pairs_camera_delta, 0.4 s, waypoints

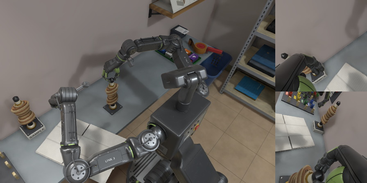R -148 -71 1200, -6 67 74, -95 18 -24, 19, tips 15 29 124, 24 62 126, 6 64 125, -10 43 56, -22 42 51. L -357 80 1029, -6 67 74, 73 54 -42, 60, tips 15 -9 124, 23 -84 125, 7 -84 125, -10 -40 66, -21 -39 59. Base. Camera 1123, 6 -67 -74

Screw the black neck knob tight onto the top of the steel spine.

R: position x=+0 y=+1 z=+4 rotation rx=-0.3 ry=+0.9 rz=+0.2 grip=-15 thumb thumb_x=+2 thumb_y=+18 thumb_z=-5 index index_x=-2 index_y=-10 index_z=-3 middle middle_x=+0 middle_y=-10 middle_z=-4 ring ring_x=+0 ring_y=-1 ring_z=+0 little little_x=+0 little_y=+0 little_z=+0 | L: position x=+0 y=+0 z=+0 rotation rx=+0.7 ry=-0.4 rz=+0.0 grip=+1 thumb thumb_x=+0 thumb_y=+0 thumb_z=+0 index index_x=+0 index_y=+0 index_z=+0 middle middle_x=+0 middle_y=+0 middle_z=+0 ring ring_x=+0 ring_y=+0 ring_z=+0 little little_x=+0 little_y=+0 little_z=+0 | base forward=+0 left=+0 turn_left=+0.0
